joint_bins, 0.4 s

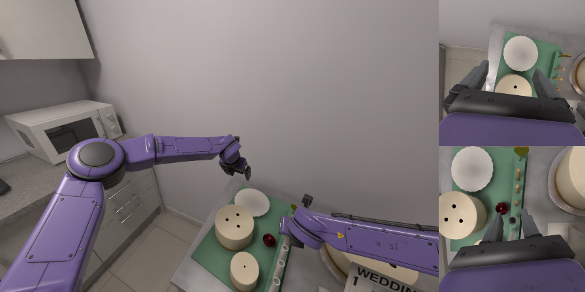R joints 119 34 55 118 52 71 70, 520 -108 189, 50 -1 -87, -2 -100 0, 40. L joints 121 25 55 81 86 60 24, 668 118 275, 49 -10 -87, -20 -98 0, 94. Torso joints 759. Base. Camera 136 28 720, 82 27 -50, 31 -95 0

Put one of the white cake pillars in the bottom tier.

114 124 122 124 113 121 141 108 128 128 128 129 128 128 128 255 128 128 128 128
